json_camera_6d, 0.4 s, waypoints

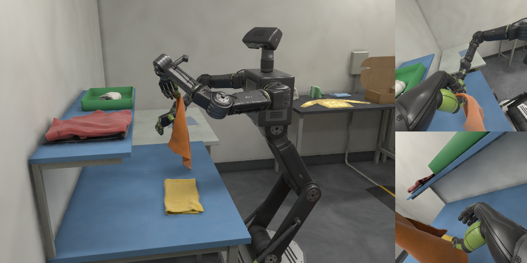R -152 -17 1762, 24 61 -75, -97 10 -23, 43, tips 15 18 124, 21 76 125, 4 76 125, -12 76 122, -28 79 109. L -94 -168 1610, 35 81 47, 31 37 -88, 0, tips 16 -43 122, 21 -58 124, 4 -57 123, -13 -55 122, -28 -56 109. Base. Camera 1574, -1 -95 -31
{"right": {"position": [-0.152, -0.017, 1.762], "rotation": [0.061, -0.786, -0.616, -0.968, 0.104, -0.229], "gripper": 0.043, "thumb": [0.015, 0.018, 0.124], "index": [0.021, 0.076, 0.125], "middle": [0.004, 0.076, 0.125], "ring": [-0.012, 0.076, 0.122], "little": [-0.028, 0.079, 0.109]}, "left": {"position": [-0.094, -0.168, 1.610], "rotation": [0.884, -0.453, 0.116, 0.306, 0.374, -0.875], "gripper": 0.000, "thumb": [0.016, -0.043, 0.122], "index": [0.021, -0.058, 0.124], "middle": [0.004, -0.057, 0.123], "ring": [-0.013, -0.055, 0.122], "little": [-0.028, -0.056, 0.109]}, "base": [0.000, 0.000, 0.000]}

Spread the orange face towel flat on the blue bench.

{"right": {"position": [-0.159, -0.015, 1.749], "rotation": [0.117, -0.794, -0.597, -0.918, 0.144, -0.371], "gripper": 0.042, "thumb": [0.015, 0.019, 0.124], "index": [0.021, 0.076, 0.126], "middle": [0.004, 0.075, 0.125], "ring": [-0.012, 0.076, 0.122], "little": [-0.028, 0.078, 0.109]}, "left": {"position": [-0.083, -0.166, 1.607], "rotation": [0.921, -0.377, -0.095, 0.065, 0.391, -0.918], "gripper": 0.000, "thumb": [0.016, -0.048, 0.120], "index": [0.020, -0.053, 0.123], "middle": [0.004, -0.057, 0.123], "ring": [-0.013, -0.054, 0.122], "little": [-0.028, -0.057, 0.109]}, "base": [0.000, 0.000, 0.000]}
